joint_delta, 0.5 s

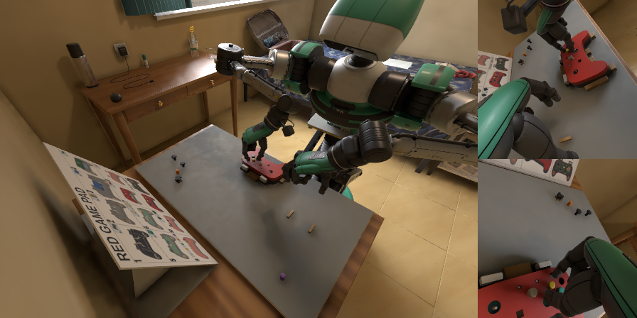R joints 121 42 -103 127 68 -104 128, 470 -141 63, 0 0 -100, 69 -72 0, 9, tips 15 29 125, 15 64 126, 7 43 68, -10 42 60, -22 40 54. L joints 113 52 -89 107 112 -62 -28, 503 73 116, 0 0 -100, -16 99 0, 78, tips 15 0 124, 24 -93 125, 6 -94 125, -10 -40 66, -21 -39 60. Torso joints 133. Base. Camera 913 213 564, -54 -52 -67, -68 73 -2

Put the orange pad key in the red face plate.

R557517476499523532454499t500502500i500499499m500500505r499499506l501499505 L501499500499500499501501m500500500l500500500 B500500500
